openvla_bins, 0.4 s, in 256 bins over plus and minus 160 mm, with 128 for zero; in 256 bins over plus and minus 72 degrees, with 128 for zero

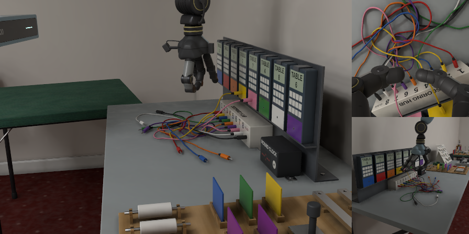R 61 -86 1331, 4 96 29, 38 -29 88, 16, tips 0 -21 158, 30 125 156, 0 19 160, -30 123 159. Base. Camera 411, -3 -96 -27

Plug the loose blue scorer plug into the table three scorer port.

122 153 41 130 176 140 27 128 128 128 128 128 128 128 128 128 128 128 128 128 128 128
